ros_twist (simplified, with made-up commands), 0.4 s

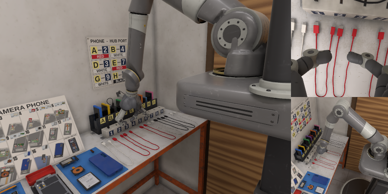R 598 -34 873, 28 -4 -96, 2 -100 5, 28, tips 0 -26 158, 30 125 157, 0 24 160, -30 125 157. Base. Camera -108 535 1267, 68 -68 -27, -72 -70 -4

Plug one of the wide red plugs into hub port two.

twist: {linear: {x: 0.004, y: -0.003, z: -0.030}, angular: {x: -0.10, y: 0.00, z: 0.11}}
gripper: {position: 0.027}
thumb: {thumb_x: 0.000, thumb_y: 0.000, thumb_z: 0.000}
index: {index_x: 0.000, index_y: 0.000, index_z: 0.000}
middle: {middle_x: 0.000, middle_y: 0.000, middle_z: 0.000}
ring: {ring_x: 0.000, ring_y: 0.000, ring_z: 0.000}
cmd_vel: {linear: {x: 0.000, y: 0.000}, angular: {z: 0.000}}
